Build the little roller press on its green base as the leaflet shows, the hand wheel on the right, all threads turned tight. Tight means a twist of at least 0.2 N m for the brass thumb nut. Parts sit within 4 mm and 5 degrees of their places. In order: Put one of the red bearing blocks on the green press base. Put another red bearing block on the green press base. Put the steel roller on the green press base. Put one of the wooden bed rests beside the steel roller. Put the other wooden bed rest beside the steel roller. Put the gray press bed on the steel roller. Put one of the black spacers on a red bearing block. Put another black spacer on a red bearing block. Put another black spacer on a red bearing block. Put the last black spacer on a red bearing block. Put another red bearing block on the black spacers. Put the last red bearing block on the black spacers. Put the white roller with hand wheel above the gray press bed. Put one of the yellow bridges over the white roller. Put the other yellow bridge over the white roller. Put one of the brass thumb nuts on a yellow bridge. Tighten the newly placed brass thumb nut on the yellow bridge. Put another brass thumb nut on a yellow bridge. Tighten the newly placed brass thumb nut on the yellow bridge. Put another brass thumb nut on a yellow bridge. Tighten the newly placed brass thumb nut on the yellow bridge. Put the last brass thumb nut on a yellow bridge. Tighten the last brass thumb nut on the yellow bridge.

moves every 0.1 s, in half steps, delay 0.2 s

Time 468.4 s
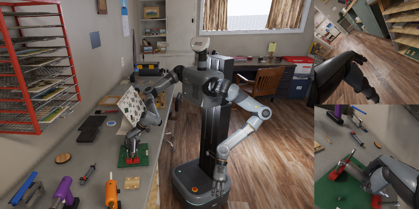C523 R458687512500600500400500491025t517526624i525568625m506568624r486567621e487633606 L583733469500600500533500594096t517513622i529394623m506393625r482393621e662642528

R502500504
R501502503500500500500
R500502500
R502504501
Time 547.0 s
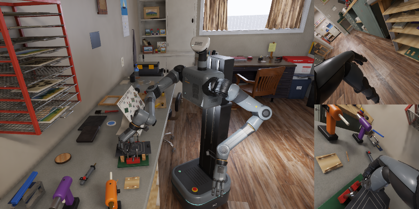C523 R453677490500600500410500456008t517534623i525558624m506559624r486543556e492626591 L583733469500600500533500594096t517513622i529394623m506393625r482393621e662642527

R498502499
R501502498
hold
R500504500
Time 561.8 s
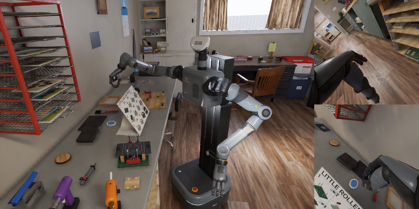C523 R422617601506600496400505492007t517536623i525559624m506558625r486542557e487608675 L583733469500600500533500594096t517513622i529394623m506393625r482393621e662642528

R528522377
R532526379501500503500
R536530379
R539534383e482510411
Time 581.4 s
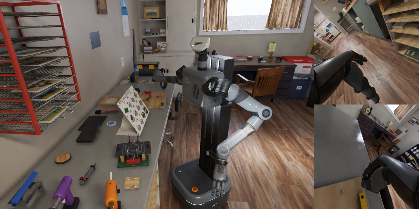C523 R516687791499600500573501569008t517533623i525559624m506557624r487540560e556638702 L583733469500600500533500594096t517513622i529394623m506393625r482393621e662642527

Rr500501498
R500500500m500494498
Ri500495498m500494497r500501499
Rt501511497i500494498e494510494
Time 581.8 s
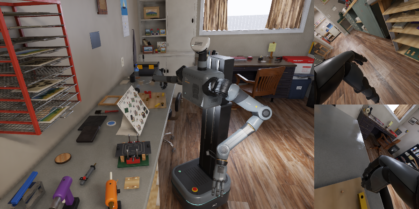C523 R516687791499600500573501569008t517533623i525559624m506556624r487541557e556638702 L583733469500600500533500594096t517513622i529394623m506393625r482393621e662642527

Rr500502499e487520490
R493486493
R482460484500498500500t501512496
R466440467501498503500
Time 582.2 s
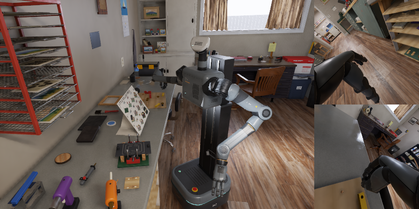C523 R516687791499600499573501569008t517533623i525559624m506556624r486543556e555640701 L583733469500600500533500594096t517513622i529394623m506393625r482393621e662642527

R450432448500498504500t501513496m500493497
R437432431499488506500
R430434422499474509500
R429438417501464510500
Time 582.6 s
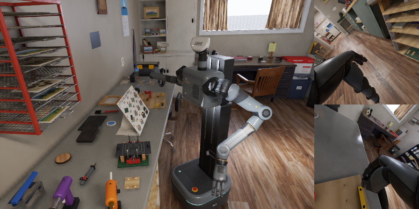C523 R506673782496600500571503571008t517533623i525559624m506556624r486543556e556641701 L583733469500600500533500594096t517513622i529394623m506393625r482393621e662642527

R428440414502458513500
R428444411503456514500
R430448408503456514500e509508494
R431450406503454514500
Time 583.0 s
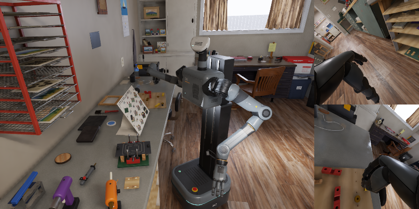C523 R488658762486599500544506589008t517533623i525559624m506556624r486543556e558644698 L583733469500600500533500594096t517513622i529394623m506393625r482393621e662642527

R434450405505454515500
R435452404506454513500
R435452399508456514500e492504498
R436454398508456514500e490500501
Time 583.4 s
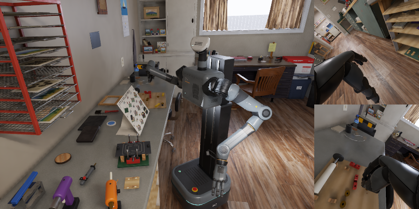C523 R475648744478597499516504599008t517533623i525559624m506556624r486543556e558646697 L583733469500600500533500594096t517513622i529394623m506393625r482393621e662642527

R440454398509456512500e485500502
R441456396509458512500e480498502
R444458393509460512500e475494503
R446458392510460511500e470490507
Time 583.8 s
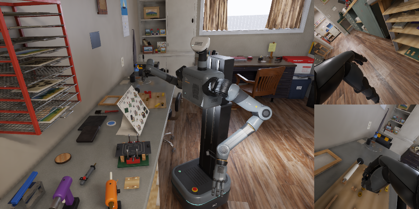C523 R460637719468595498479495598008t517533623i525559624m506556624r486543556e555646698 L583733469500600500533500594096t517513622i529394623m506393625r482393621e662642527

R449460392511460509500e464486509
R451460388512462507500e456480511
R456462389512464507500e452476510
R458464388513464506500e445470509
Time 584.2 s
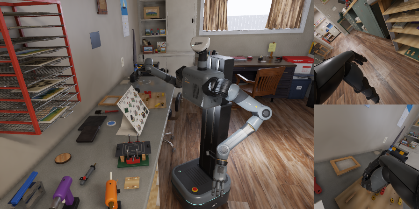C523 R449629698463593496455486588008t517533623i525559624m506556624r486543556e547642700 L583733469500600500533500594096t517513622i529394623m506393625r482393621e662642527

R460464384512466503500e438460509
R464466382513468501500
R467468381512468500500
R472470380510470499500
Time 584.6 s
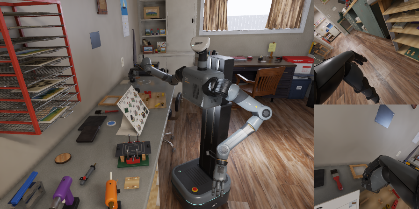C523 R440621673462592497435476572008t517533623i525559624m506556624r486543556e533633702 L583733469500600500533500594096t517513622i529394623m506393625r482393621e662642527

R475472379511470497500e427420493
R479474377510470495500e425410485
R484476373511472493500e426406476
R488478385509476494500
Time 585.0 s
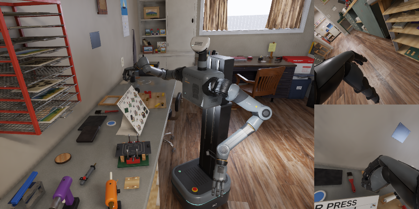C523 R433615646465593497420471553008t517533623i525559624m506556624r486543556e516616700 L583733469500600499533500594096t517513622i529394623m506393625r482393621e662642527

R492484409506480494500
R496488425504484493500e463442473
R497488428502486492500e443492456
R497490409504482490500
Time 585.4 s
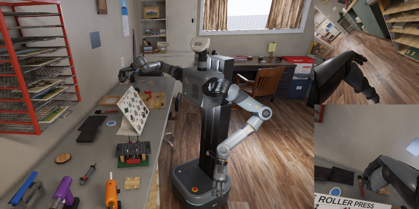C523 R431611624470595499411472537008t517533623i525559624m506556624r486543556e505597694 L583733469500600500533500594096t517513622i529394623m506393625r482393621e662642527

R500492390506478490500
R507492378506476490500
R514494373506476490500e433498403 Le500500500
R521500374503484488500e449462408 Le500500500
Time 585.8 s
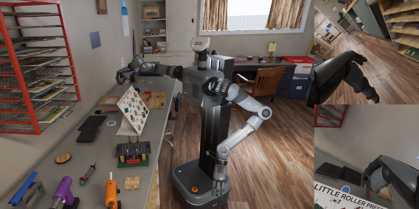C523 R431609603477597500405478523008t517533623i525559624m506556624r486543556e487604676 L583733469500600499533500594096t517513622i529394623m506393625r482393621e662642527

R524504376501494487500e460440405
R526510377499502486500m500492496e469436401
R527516378498508487500e479438400
R531524383497510489500e491438400
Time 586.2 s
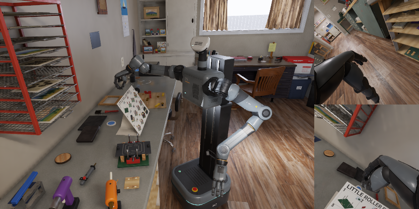C523 R436610575487599501402487513008t517533623i525559624m506556624r486543556e477593654 L583733469500600499533501594096t517513622i529394623m506393625r482393621e662642527

R537530386497510489500e499446401
R538540392497508489500e503472399
R537552401498506492500e508486406
R531562423e508500430
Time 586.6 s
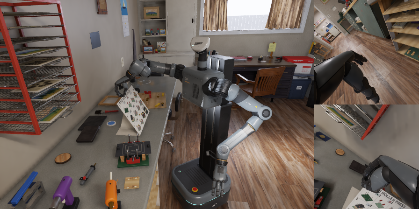C523 R443615549496600501402496520008t517533623i525559624m506556624r486543556e476582631 L583733469500600500533500594096t517513622i529394623m506393625r482393621e662642527

R522564448497502498500
R511546474
R503518495
hold
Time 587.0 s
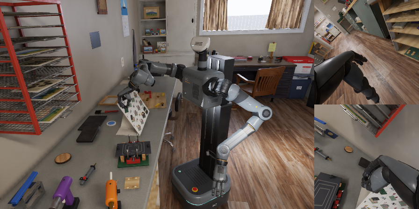C523 R449628533500600501403500522008t517533623i525559624m506556624r486543556e477585619 L583733469500600500533500594096t517513622i529394623m506393625r482393621e662642527

hold
R500528500
R500560500
R500584500
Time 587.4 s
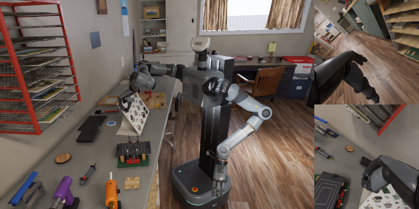C523 R449630533500600500403500523008t517533623i525559624m506556624r486543556e476586619 L583733469500600500533500594096t517513622i529394623m506393625r482393621e662642527

R500598500e495538497
R500608500e497540493
R500608500
R503598499
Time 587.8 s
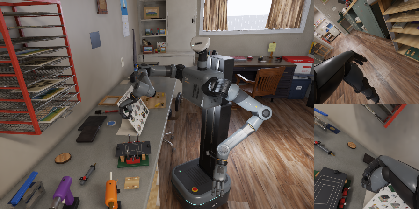C523 R449652533500600500403500523008t517533623i525559624m506556624r486543556e475594618 L583733469500600500533500594096t517513622i529394623m506393625r482393621e662642527

R500580500
R500546500
hold
hold
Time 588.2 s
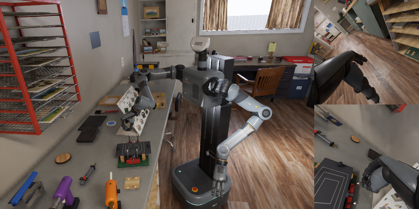C523 R449669533500600500403500523008t517533623i525559624m506556624r486543556e475603617 L583733469500600500533500594096t517513622i529394623m506393625r482393621e662642527

hold
R499500502
hold
hold
R502502501498500499500t500513496i500495499
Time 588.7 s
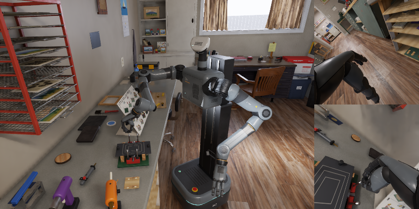C523 R449670533500600500403500523008t517533623i525559624m506556624r486543556e475603617 L583733469500600500533500594096t517513622i529394623m506393625r482393621e662642527

R502506501
R500508500
R500508500
R500508500
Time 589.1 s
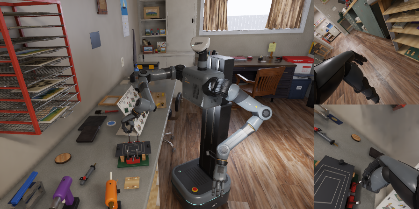C523 R449671533500600499403500523008t517534623i525559624m506556624r486543556e475604617 L583733469500600500533500594096t517513622i529394623m506393625r482393621e662642527

R500508500t500511497i500496499
R500506500t500508497i500497499m500494497
R500508500
R500510500t500510497m500493497
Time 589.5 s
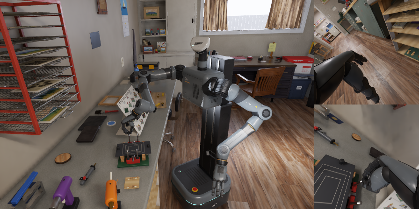C523 R449672533500600499403500523008t517533623i525559624m506556624r486543556e475605617 L583733469500600500533500594096t517513622i529394623m506393625r482393621e662642527

R500500500t501513496i500496498m500492496
Ri500495499
Rt501513496
hold
